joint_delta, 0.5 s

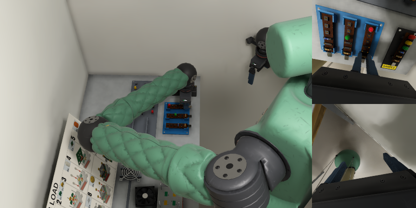R joints -19 28 16 131 35 -113 7, 424 -465 978, 1 1 -100, 1 -100 -1, 110. L joints 66 9 -104 93 64 -74 -51, 597 -185 887, 0 0 -100, 62 -78 0, 15. Torso joints 923. Base. Camera -105 630 2359, 44 -40 -80, -73 -68 -6

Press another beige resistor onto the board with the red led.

R502500499498500500500500 L496499499493499504496494 B500500500
